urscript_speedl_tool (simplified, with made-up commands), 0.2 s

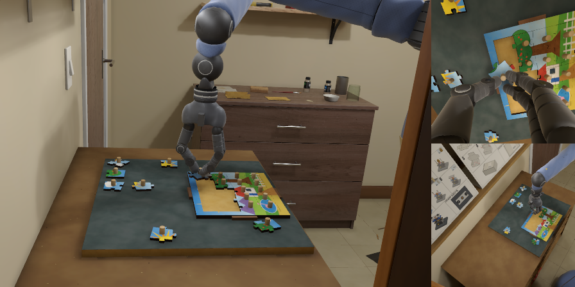R -11 424 1133, -1 100 0, 99 1 -15, 4, tips 0 -15 177, 15 13 179, -15 11 177. Base. Camera 510, 2 30 95, 100 -7 0

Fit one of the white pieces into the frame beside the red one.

speedl(in_tool([-0.040, 0.190, 0.018, 0.00, 0.00, 1.36]), a=5)
rq_move(252)
set_thumb([0.000, 0.000, 0.000])
set_index([0.000, 0.000, 0.000])
set_middle([0.000, 0.000, 0.000])
set_base([0.000, 0.000, 0.00])
